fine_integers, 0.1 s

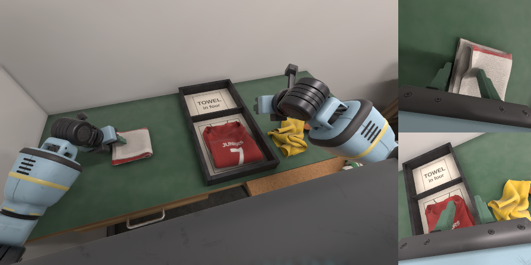R 492 -335 979, 65 -11 -75, -18 -98 -1, 40. L 587 183 827, 37 -22 -90, 1 -97 24, 53. Base. Head -15 52. Camera 130 -19 1398, 59 -16 -79, -26 -97 0
49153,-33485,97884,28740,-2601,10867,4042,58674,18305,82714,28510,846,5452,5284,0,0,0,-2625,9091

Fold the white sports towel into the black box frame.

49159,-33498,97858,28739,-2600,10868,4042,58670,18304,82407,28511,851,5451,5284,-2,0,0,-2630,9088
